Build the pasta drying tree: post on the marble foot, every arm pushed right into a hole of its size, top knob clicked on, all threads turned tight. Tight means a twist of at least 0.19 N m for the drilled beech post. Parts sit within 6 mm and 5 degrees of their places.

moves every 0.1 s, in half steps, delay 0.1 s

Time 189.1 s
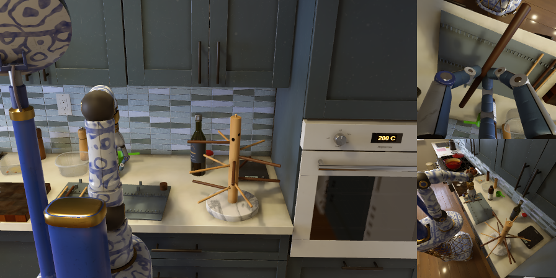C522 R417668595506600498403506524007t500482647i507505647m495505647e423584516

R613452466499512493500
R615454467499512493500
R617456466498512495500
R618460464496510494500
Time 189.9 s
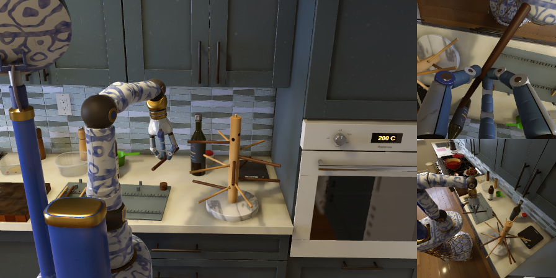C522 R466650580511599495409512539007t500482647i507505647m495505647e426584509

R620470465498508495500
R620472465498506495500
R616474470500504496500
R608478477
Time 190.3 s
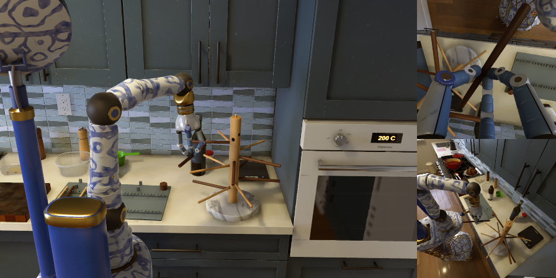C522 R492643573512599494411514543007t500482647i507505647m495505647e429584518

R589490497
R565502517
R536504518
R516502509
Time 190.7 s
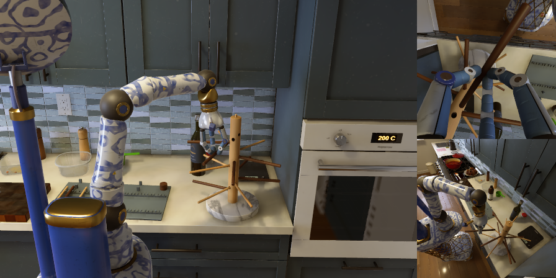C522 R508642573512599494411514544007t500482647i507505647m495505647e435586530

hold
hold
hold
R505498524
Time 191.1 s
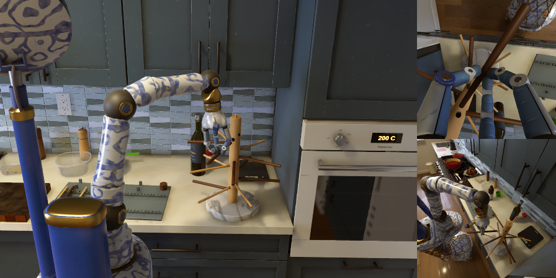C522 R509642574513599494411514544007t500482647i507505647m495505647e435587530

R511496544
R512498542
R508500521
R505500509
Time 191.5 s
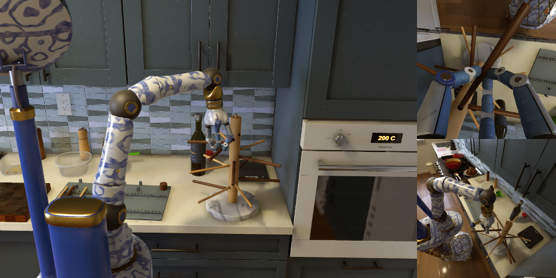C522 R511641581513599494411514543007t500482647i507505647m495505647e438589537

R504502506
R503504508
R502504505
R502502505
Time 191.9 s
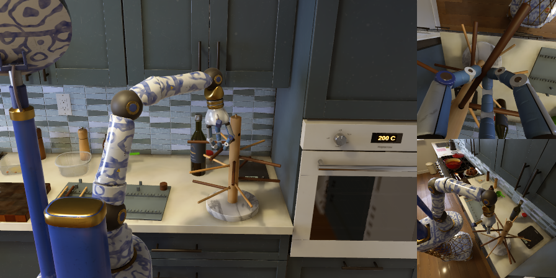C522 R512642583513599494411514544007t500482647i507505647m495505647e438589538

R502502505
R501504507
R501504507
hold
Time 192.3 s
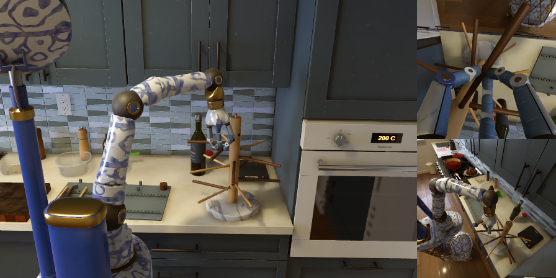C522 R512643584513599494411515544007t500482647i507505647m495505647e439590539

hold
hold
hold
R508498512501498498500t500511495i489493493m511492492
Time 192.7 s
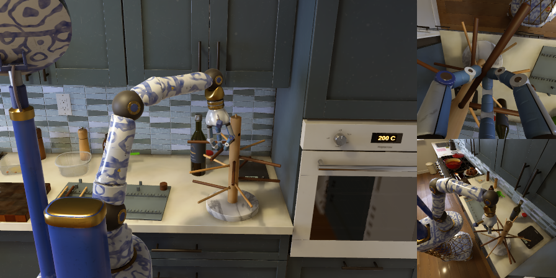C522 R513643584513599494411515543007t500482647i507505647m495505647e439590539

R516496524501496498500t500512495i488492492m513491491
R517498531
R514500532500502500500i488492492
R502500525501512503500
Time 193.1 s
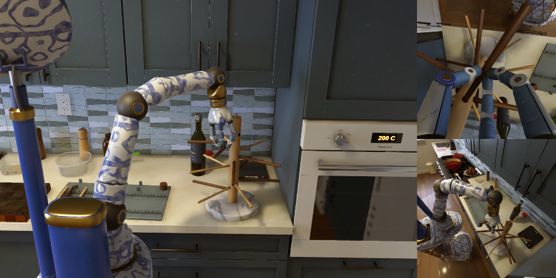C522 R516643590514599494411515543006t500483647i507505646m495505647e442593545

R488500517504524506500
R480498515508534508500
R478498521509540510500
R480498522509544510500
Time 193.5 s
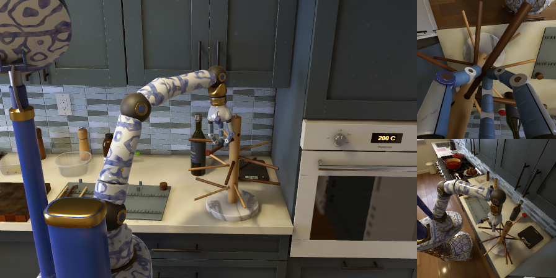C522 R512642594507600496423508563005t500482647i507504646m496504647e444594548

R481498522509544510500e502508516
R483500525511544509500e498508514
R486500527512542507500e499506508
R487498525512542507500e500502504
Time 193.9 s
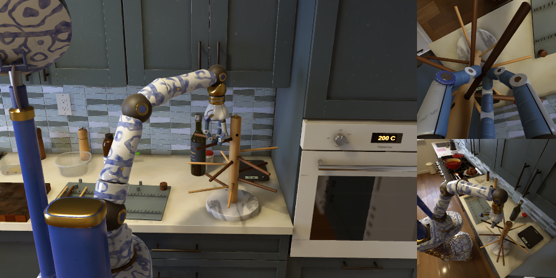C522 R508642599500600502447499585005t500482647i507504646m496504647e443596550

R491498526512542507500
R492500529513544506500
R495500531514544504500
R500498530514542502500
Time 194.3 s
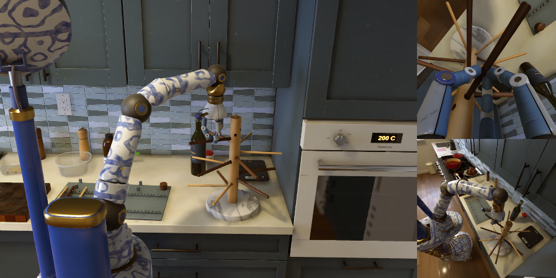C522 R506642606498599511477489597005t500482647i507504646m496504647e443596551

R502500529513542501500
R504500526513538501500
R505500519511530500500
R504500511506518501500t500509496i493496495m506495495
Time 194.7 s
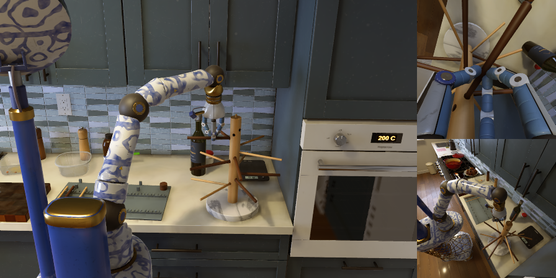C522 R506642612501598519504481598005t500482647i507504646m496504646e441595551

R505500504t500503498i502502499m495501499
Rt500499499i509505500m488505500
Rt500498500i509505501m487505501
Rt500497500m489505501
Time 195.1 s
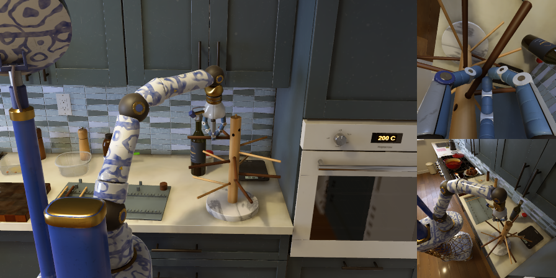C522 R507642612502598520508480598016t500482646i513508646m487507646e441595551

Rm495503501
Rm499501500
R499498497
R497488497
R493476495
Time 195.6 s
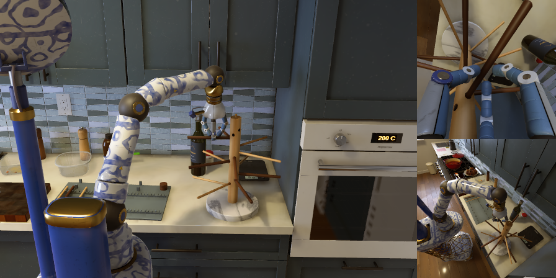C522 R506642612502598520507480598023t500480646i517510647m483510647e441595550

R476468494500498500500
R459466493502496501500
R453472493
R459480495
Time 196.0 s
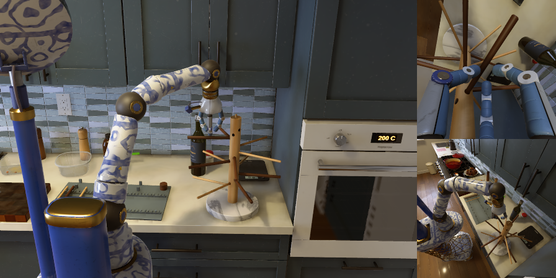C522 R500635611502598521506479598023t500480646i517510647m483510647e437592546

R476490500
R491496500
hold
hold
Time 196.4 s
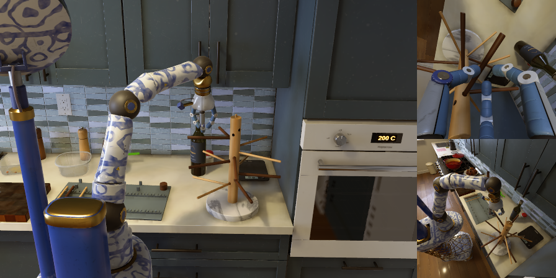C522 R496633610502598521506479598023t500480646i517510647m483510647e435591544

R465510506498492499500
R427522512498484499500
R398530514496476498500
R386534516496470498500
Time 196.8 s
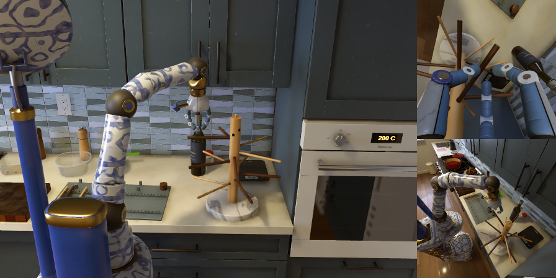C522 R485636612501598520498480598023t500480646i517510647m483510647e430588538

R381540518494464498500
R378542515495458496500
R380544511495456496500
R381548507494454498500
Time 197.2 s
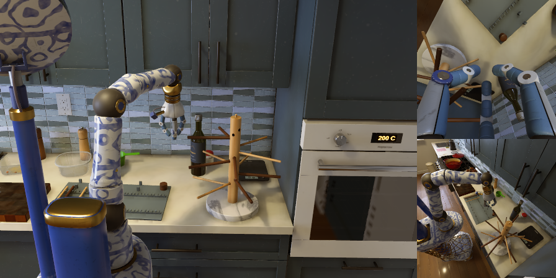C522 R459645615499599517470483594023t500480646i517510647m483510647e425586529

R382552505493450497500
R384554502493448495500
R384556500495448496500
R386558496494448498500
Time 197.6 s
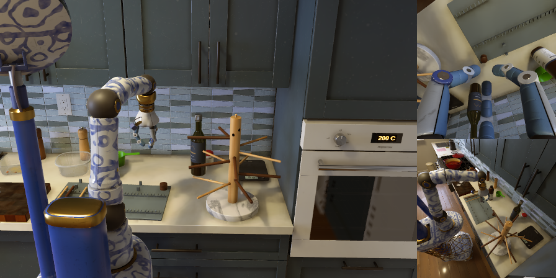C522 R434657616497599512437489577023t500480646i517510647m483510647e423585528

R388560493493450497500
R388564491493450495500
R389566489495452496500
R393566486494454498500
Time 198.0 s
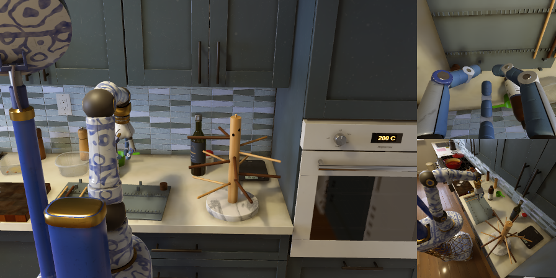C522 R410670614498600506413495549023t500480646i517510647m483510647e418586532

R393566486494456498500e459510528
R391568485496460498500
R389570484497464497500
R395568485498470499500
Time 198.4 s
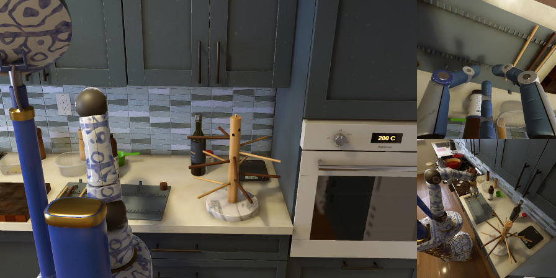C522 R386685610499600501402499519023t500480646i517510647m483510647e408589539

R399570487498478499500
R407570488500488500500
R434570491
R467562496501498503500
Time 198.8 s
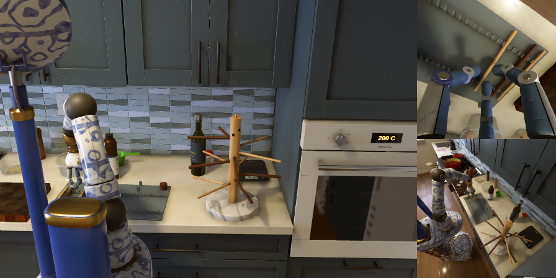C522 R365701607501600500400501505023t500480646i517510647m483510647e398595547

R489538500
R497514501
hold
hold
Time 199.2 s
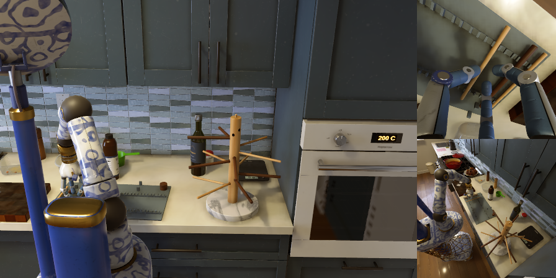C522 R363708607500600500400500504023t500480646i517510647m483510647e396597549

hold
hold
R503520519
R505540535
R504542532
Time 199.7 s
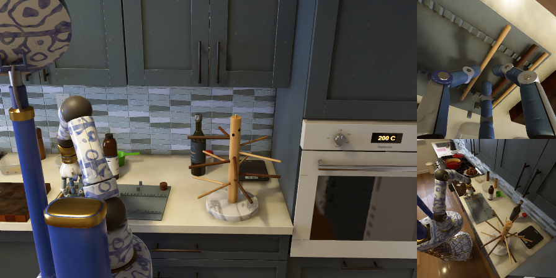C522 R363711609500600500400500504023t500480646i517510647m483510647e394600553

R502530516
R499516506
R499508502t500502500i497498500m502498500
Rt500504500i495497500m504497500
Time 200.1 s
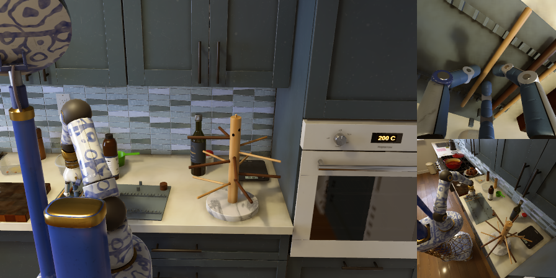C522 R363717613500600500400500504023t500481646i516509647m483510647e393602556

R501500498t500504500m504497500
Rt500504500i495497500m505498500
Rt500504500i495497500m505498500
Rt500499500i495497500m505497500
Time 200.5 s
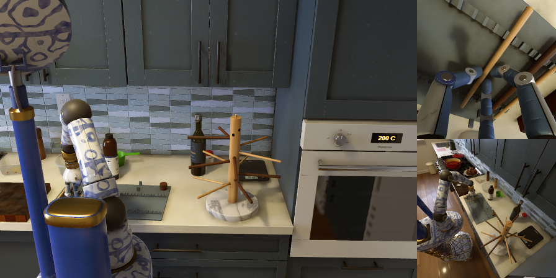C522 R363717612500600500400500504013t500484647i512507647m487507647e393602556

Rt500499500i494496499m503498500
Ri494495499m500499500
Rt500505498i496497497m504497497
Rt500508497i494495495m507495495
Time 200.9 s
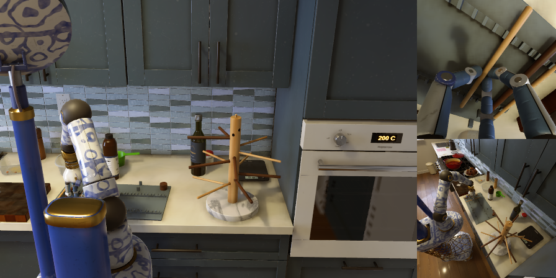C522 R363717612500600500400500504009t500483647i507506648m490506647e393602556

R502498501
R500492500i496494497m505495497
R500484500i497494497m504495498
R500472500
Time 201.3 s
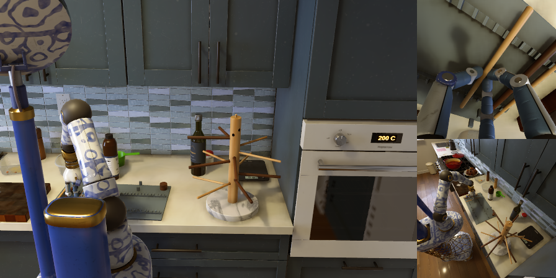C522 R363716613500600500400500504006t500485647i506505646m493506646e393601555

R502456501i494495496m505496497
R510432498498502499500
R523416493499504497500
R551416483499506497500
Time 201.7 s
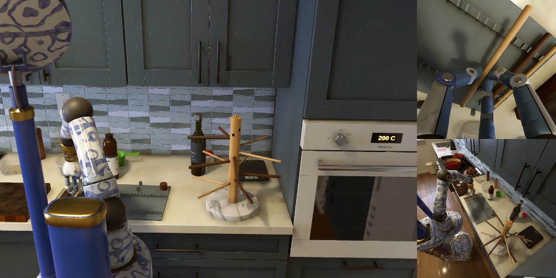C522 R365704612500600500400500505006t500485647i506505646m493505646e398596550

R578422475499508497500
R596430470499508497500
R604438467497508497500
R607442466497510497500
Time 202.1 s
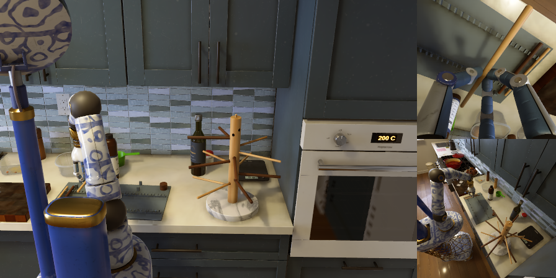C522 R381688607501600500401501511006t500485647i506505646m493505646e410588537

R606442467498510495500
R606440467496510494500
R606440467496512494500
R606442467498512495500
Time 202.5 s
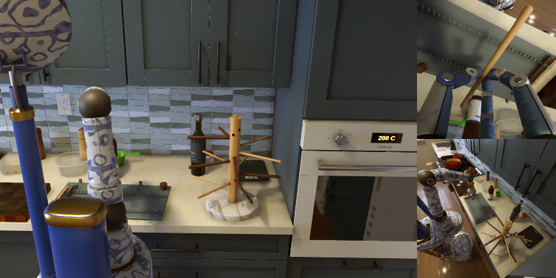C522 R404675600504600499402504518006t500485647i506505646m493505646e420585524

R607442466498510495500
R607442466496512494500
R607444466496512494500
R608448466496512494500e524502465
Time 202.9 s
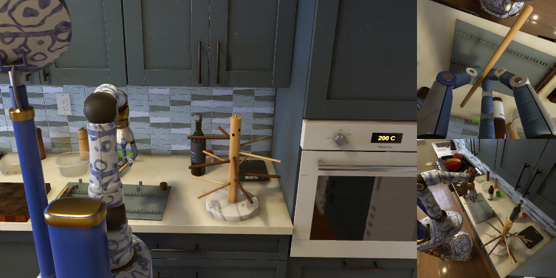C522 R427662593506600498404507526006t500485647i506505646m493505646e426584513

R611450465497512492500
R613452466499510493500
R613454466498510495500
R613458466498510495500
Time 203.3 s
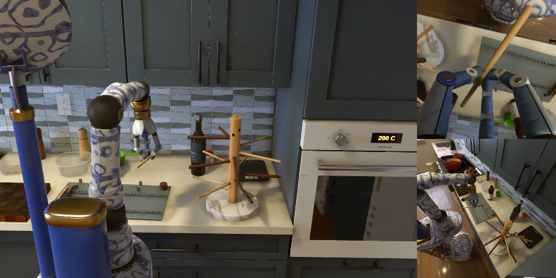C522 R453650585510599496407510535006t500485647i506505646m493505646e430585507

R613460466498510495500
R614462464498510495500
R616464463498508495500
R618468464498508495500
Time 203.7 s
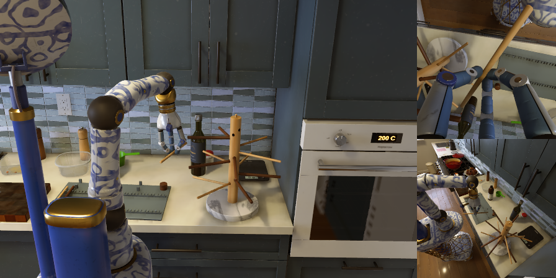C522 R474643578511599495409512540006t500485647i506505646m493505646e430584510

R615470465498506495500
R611472470
R604476477
R585490500
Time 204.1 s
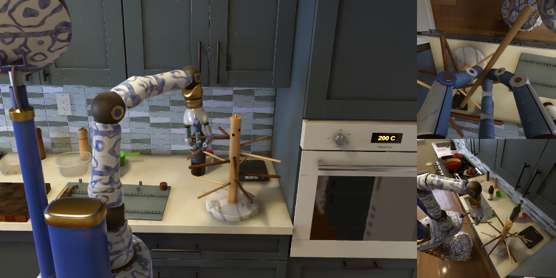C522 R498637571512599494411514543006t500485647i506505646m493505646e430585524

R562502518
R535506520
R514502508
hold
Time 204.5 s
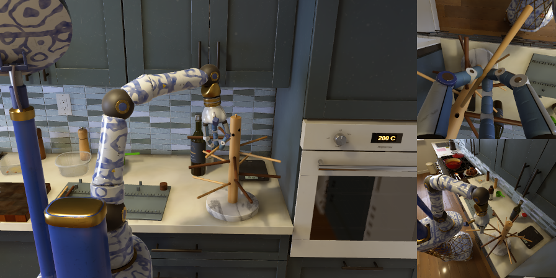C522 R509637574513599493411514543006t500485647i506505646m493505646e433588535

hold
hold
R507498525
R512496547
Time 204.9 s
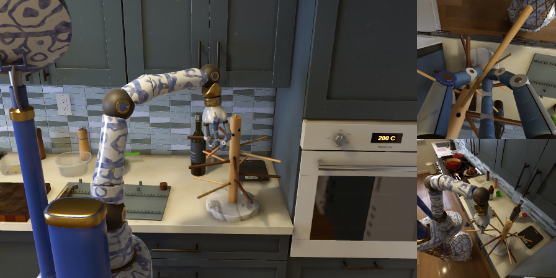C522 R510637574513599494411515543006t500485647i506505646m493505646e433588537

R512498542
R508500521
R506500507
R503502508
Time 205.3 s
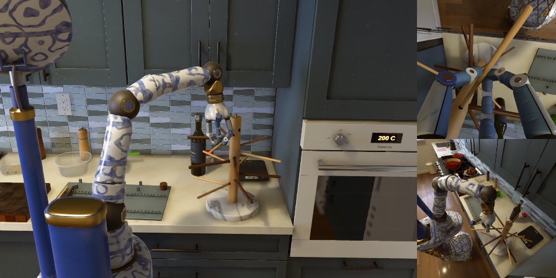C522 R512636581513599493411515543006t500485647i506505646m493505646e436591543

R502504510
R501502507
R502502505
R502504505
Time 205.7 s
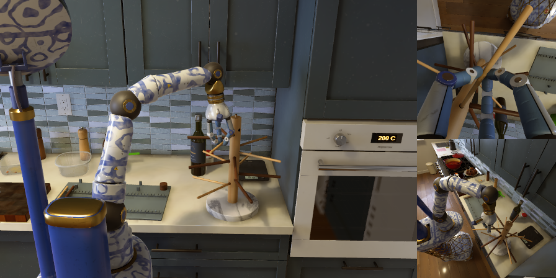C522 R512637583513599493411515543006t500485647i506505646m493505646e436591545

R502504505
R502502505
hold
R501500503
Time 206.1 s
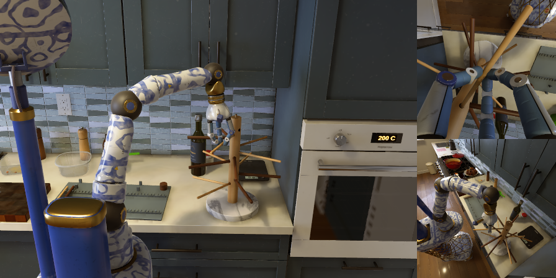C522 R513638584513599494411515543006t500485647i506505646m493505646e437592546

hold
R500500500
R502500501t500508497i493494495m506495496
R506500511503500497500t500510495i490492493m510493494
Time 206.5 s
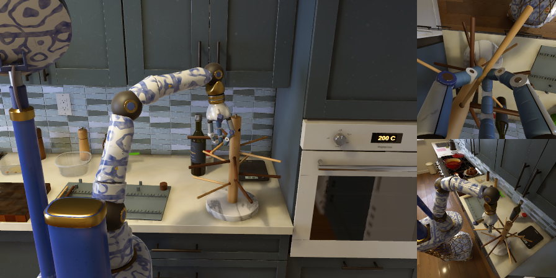C522 R513638584513599494411515543006t500485647i506505646m493505646e437592546

R512502523506500496500i489492493
R515502531t500511495
R514500532
R502500525501512503500
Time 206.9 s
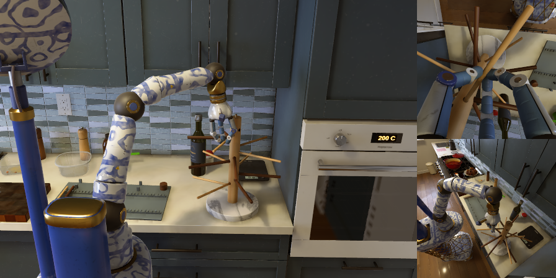C522 R516638591514599496412515544004t500485647i505505646m494505645e439594550

R488498517504526506500
R480498515508534508500m509493494
R478500521509540510500
R479500524509544510500
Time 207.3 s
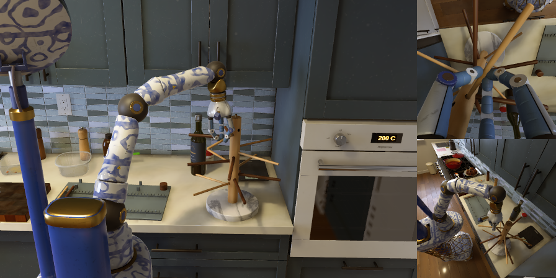C522 R512638594509600497423508563004t500485647i506505646m494505645e440596552

R481500524511544509500
R483498525511544509500e497506512
R484498526511544509500
R487500529512544507500
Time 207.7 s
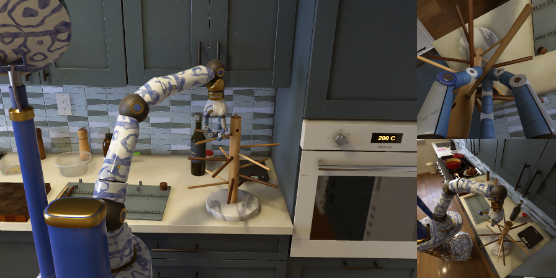C522 R508638599502600503448499585004t500485647i506505646m494505645e440597555

R488500528513544506500
R492498529513544506500
R495498531514542504500
R500500530514542502500
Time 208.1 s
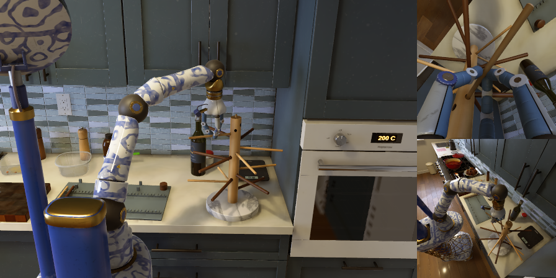C522 R506638607501599512482488598004t500485647i506505646m494505645e439597556

R502500529514542502500
R504498526513538501500
R506500520511532500500t500508497i492494495m507495496
R506500511507518499500t500503499i497498499m502498499
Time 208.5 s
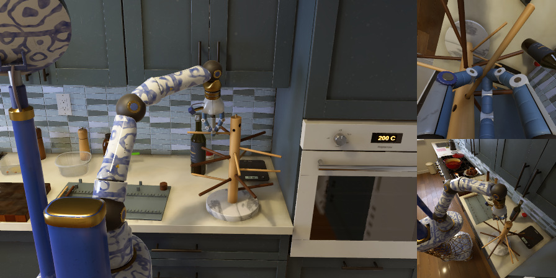C522 R506638612504598519505481598004t500485647i506505646m494505645e437597556

R506500502503506499500t500499500i500501500m499500500
Ri501501500m499501500
R503500499t500498499i501501499m498501499
Rt500498499i502501499m498501499
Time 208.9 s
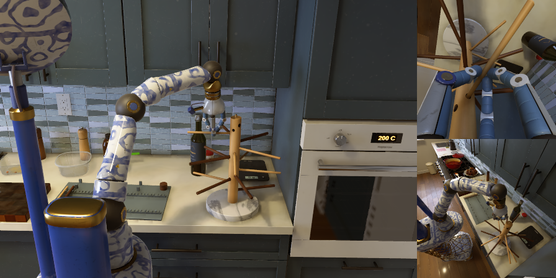C522 R507638612505598520508479598009t500483647i507506647m492506646e437597556

Rt500496500i503502500m496502500
Rt500497500i505502500m495502501
Rt500500501i506503500m495502501
Rt500502500i505502500m496501501
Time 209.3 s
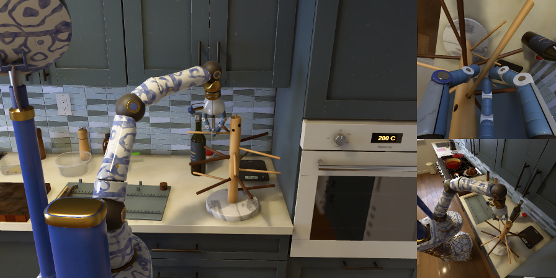C522 R506638612505598520508479598017t500480647i512508646m488508646e437597556

R498496499t500501500i505502501m495502501
R497486497e498502504
R492476494
R476468494500498504500
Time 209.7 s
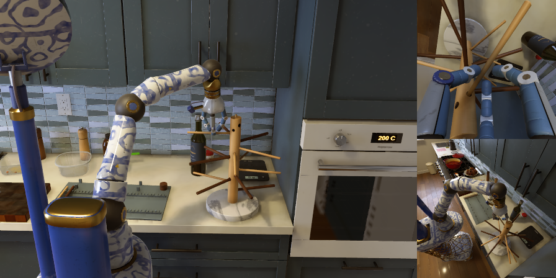C522 R506635612505598520508479598023t500481647i516510647m483510647e437597556

R461462494501496507500i501500500
R456468496
R460480498
R474490500499500502500
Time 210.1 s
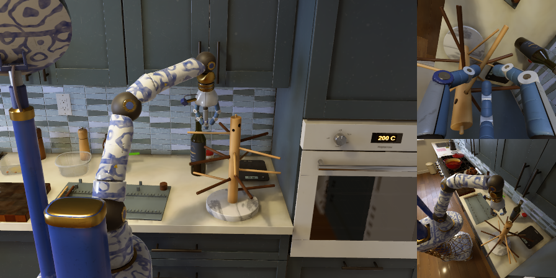C522 R497629611502598521507479598023t500481647i517510647m483510647e433594552

hold
R500498500
hold
hold
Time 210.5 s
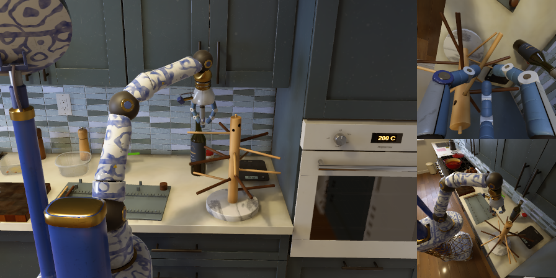C522 R496628611501598521507479598023t500481647i517510647m483510647e433594552

hold
R465510500500494500500
R428518499498488499500
R399524497498480499500
R388530497498474499500e456470420
